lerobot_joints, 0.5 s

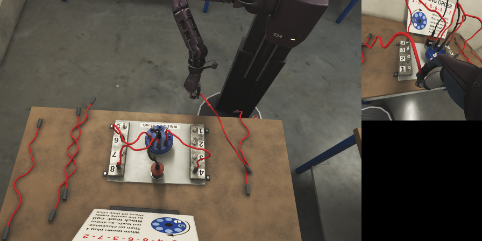R joints 15 88 -55 128 29 -36 95, 355 -281 1019, -2 37 -93, 94 -30 -14, 9, tips 10 30 105, 18 49 107, 3 54 109, -8 33 56, -18 33 50. Torso joints 851. Base. Camera 1026 -263 2069, -44 -5 -90, -27 96 8
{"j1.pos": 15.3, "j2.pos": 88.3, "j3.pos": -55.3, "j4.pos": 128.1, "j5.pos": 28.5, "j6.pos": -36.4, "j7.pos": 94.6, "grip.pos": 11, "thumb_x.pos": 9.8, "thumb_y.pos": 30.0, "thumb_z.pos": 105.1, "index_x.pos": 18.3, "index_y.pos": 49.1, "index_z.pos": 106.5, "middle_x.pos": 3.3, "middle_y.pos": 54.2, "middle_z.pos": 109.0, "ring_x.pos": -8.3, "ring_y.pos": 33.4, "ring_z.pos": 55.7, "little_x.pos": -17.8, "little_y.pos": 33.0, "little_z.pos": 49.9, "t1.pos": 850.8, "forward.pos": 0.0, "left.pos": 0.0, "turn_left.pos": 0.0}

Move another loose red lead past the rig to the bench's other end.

{"j1.pos": 17.2, "j2.pos": 88.1, "j3.pos": -52.7, "j4.pos": 107.1, "j5.pos": 33.3, "j6.pos": -16.2, "j7.pos": 91.2, "grip.pos": 0, "thumb_x.pos": 12.0, "thumb_y.pos": 52.5, "thumb_z.pos": 96.1, "index_x.pos": 17.0, "index_y.pos": 39.1, "index_z.pos": 103.6, "middle_x.pos": 3.9, "middle_y.pos": 41.0, "middle_z.pos": 103.6, "ring_x.pos": -8.3, "ring_y.pos": 33.4, "ring_z.pos": 55.7, "little_x.pos": -17.6, "little_y.pos": 33.1, "little_z.pos": 50.1, "t1.pos": 850.8, "forward.pos": -0.1, "left.pos": 0.0, "turn_left.pos": 0.0}
